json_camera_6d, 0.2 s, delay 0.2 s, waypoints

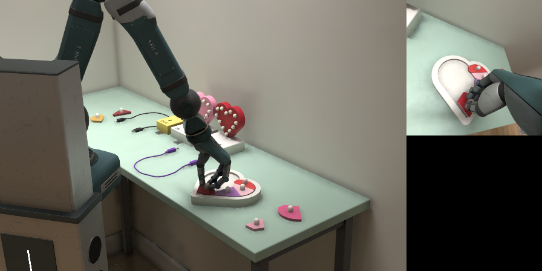R 12 123 1624, -26 88 40, 97 23 12, 6, tips 15 34 124, 24 53 125, 7 58 126. Base. Camera 775, -3 -93 -38
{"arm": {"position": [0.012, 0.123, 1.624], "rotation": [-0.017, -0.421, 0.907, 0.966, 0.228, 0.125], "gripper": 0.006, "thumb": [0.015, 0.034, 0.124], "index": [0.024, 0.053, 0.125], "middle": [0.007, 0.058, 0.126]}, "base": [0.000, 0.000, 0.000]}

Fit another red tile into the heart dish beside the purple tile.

{"arm": {"position": [0.010, 0.127, 1.626], "rotation": [-0.019, -0.424, 0.906, 0.965, 0.228, 0.126], "gripper": 0.005, "thumb": [0.015, 0.034, 0.124], "index": [0.023, 0.053, 0.125], "middle": [0.007, 0.058, 0.126]}, "base": [0.001, 0.000, 0.000]}
